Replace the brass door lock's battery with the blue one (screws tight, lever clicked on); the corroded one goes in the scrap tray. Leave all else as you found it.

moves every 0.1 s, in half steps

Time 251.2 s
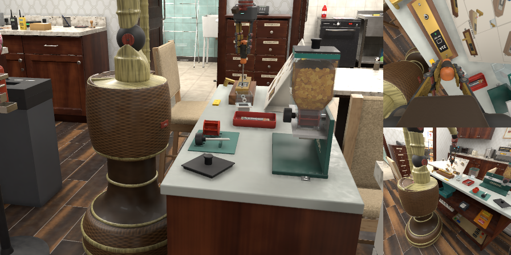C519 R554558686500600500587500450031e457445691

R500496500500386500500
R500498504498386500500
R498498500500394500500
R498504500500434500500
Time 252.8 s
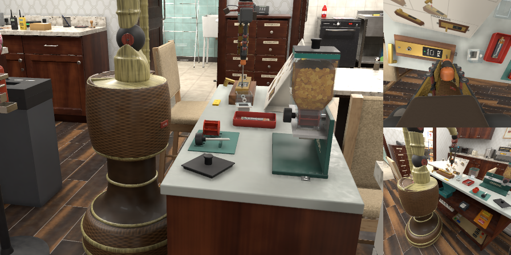C519 R554560686500600500492500400031e458446691

R494504501500616498500
R494504501500616498500
R496504500500614498500
R498504500500616500500
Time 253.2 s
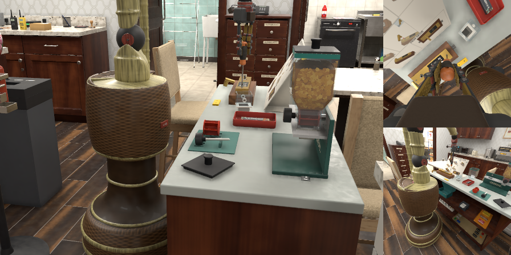C519 R553560686500600500419500442031e458445691

R498504500500616500500
R496504500500616498500
R496504500500616498500
R496504500500616498500
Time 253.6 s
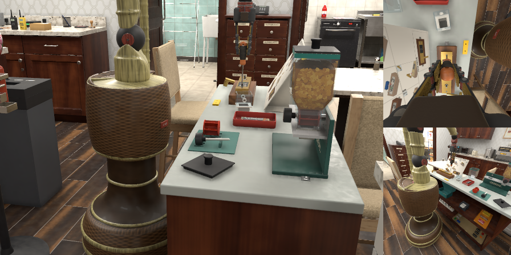C519 R554560687500600500403500524031e458445692

R500504500500616500500
R500504500500616500500
R500504498500608500500
R500504498500568500500
